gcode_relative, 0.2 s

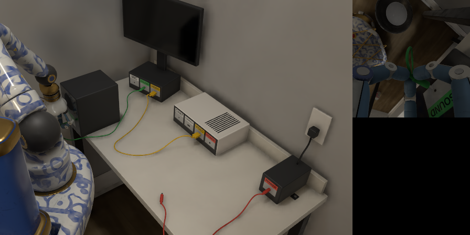R 432 109 33, 9 -4 -99, 75 -66 10, 8, tips 0 -12 132, 11 6 133, -11 4 133. Base. Camera -695 -415 1000, 79 5 -61, 10 -99 4

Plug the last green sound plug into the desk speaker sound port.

G91 G1 X0.0 Y0.0 Z0.0 A0.0 B0.0 C0.0 S0.0
